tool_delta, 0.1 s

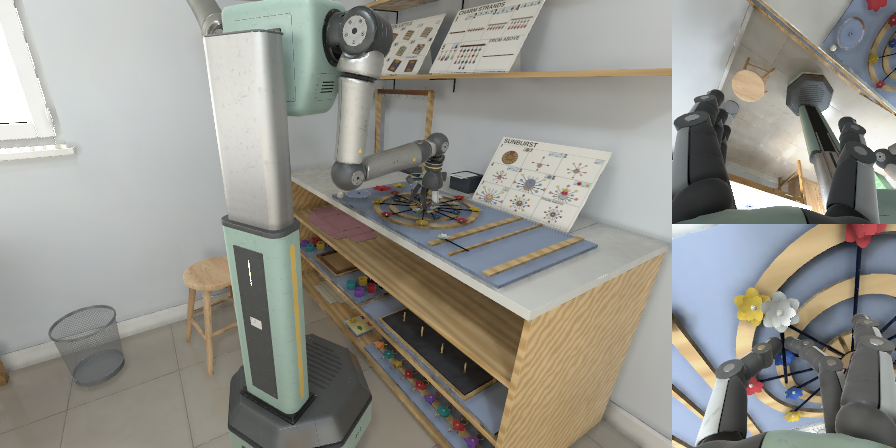R 322 438 1196, -4 100 9, -34 -9 93, 0, tips 0 -11 144, 23 81 144, 0 7 147, -23 88 140. L -225 -7 1562, 0 100 0, 85 0 -53, 126, tips 0 76 145, 23 -74 147, 0 -74 147, -23 -74 147. Base. Camera 1308, -1 38 92, 100 2 0

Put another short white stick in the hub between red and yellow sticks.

R504543511498504462501t500505498i500500500m500491496r500501499 L500500500 B500500500
